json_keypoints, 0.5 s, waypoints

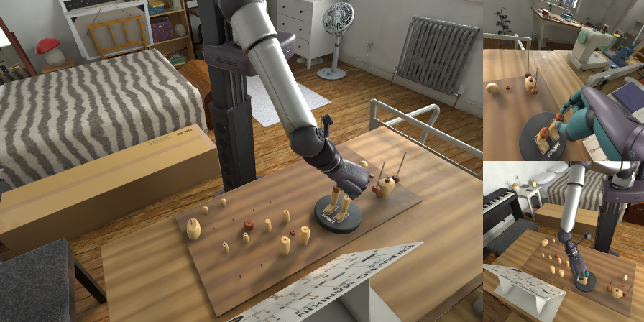R 586 -227 145, -10 27 -96, 94 34 0, 7, tips 15 31 124, 15 62 125, 7 45 63, -10 42 56, -22 42 51. Base. Camera 764 -793 721, -55 53 -64, 74 67 -8
{"arm": {"points": [597.7, -258.9, 259.5, 573.7, -231.2, 144.5, 598.9, -222.0, 144.6], "thumb": [15.2, 31.5, 124.0], "index": [15.4, 62.0, 125.1], "middle": [6.5, 44.7, 62.5], "ring": [-10.0, 42.1, 56.1], "little": [-21.8, 41.8, 51.0]}, "base": [0.0, 0.0, 0.000]}

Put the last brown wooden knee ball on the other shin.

{"arm": {"points": [597.7, -258.6, 236.1, 577.1, -230.1, 120.9, 595.9, -223.2, 121.0], "thumb": [17.2, 42.5, 121.0], "index": [17.4, 52.4, 122.1], "ring": [-10.0, 42.7, 56.0], "little": [-21.3, 41.3, 51.3]}}
